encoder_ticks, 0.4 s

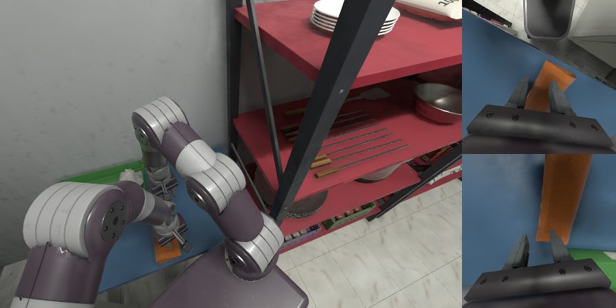R joints -3 41 13 102 9 23 3, 453 -151 899, 0 6 -100, 14 99 6, 43. L joints -50 32 24 106 -7 18 49, 293 -79 898, 3 2 -100, 14 99 2, 42. Torso joints 750. Base. Camera -4 -56 1623, 46 -46 -76, -71 -71 0
2009,2517,2196,3213,2151,2313,2083,43,1475,2411,2321,3253,1965,2252,2606,42,750,0,0,2048

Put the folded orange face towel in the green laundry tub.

1980,2558,2172,3119,2138,2429,1697,43,1522,2336,2371,3315,1982,2178,2978,45,750,0,0,2048
